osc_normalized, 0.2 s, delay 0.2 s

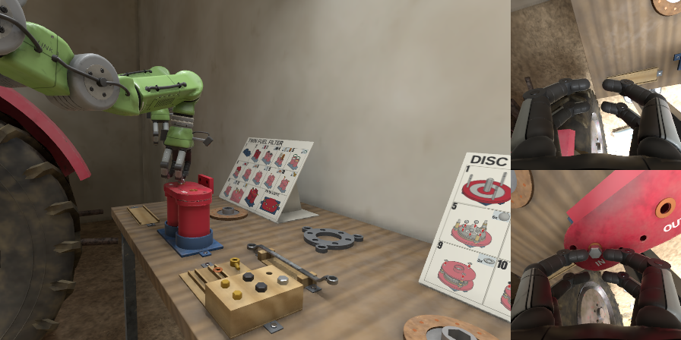R 463 91 959, -12 8 -99, -55 -84 0, 18, tips 19 -17 130, 18 17 131, -18 16 130, -18 -17 130. L 529 458 1032, 0 0 -100, -24 -97 0, 15, tips 19 15 131, 18 -16 131, -18 -15 131, -18 16 131. Base. Camera 195 -734 1109, 54 83 -14, 84 -54 2

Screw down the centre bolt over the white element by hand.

[0.010, -0.050, 0.000, -0.001, 0.003, 0.719, 0.72, 0.000, 0.000, 0.000, 0.000, 0.000, 0.000, 0.000, 0.000, 0.000, 0.000, 0.000, 0.000, 0.000, 0.000, 0.000, 0.000, 0.000, 0.000, 0.76, 0.000, 0.000, 0.000, 0.000, 0.000, 0.000, 0.000, 0.000, 0.000, 0.000, 0.000, 0.000, 0.000, 0.000, 0.000]
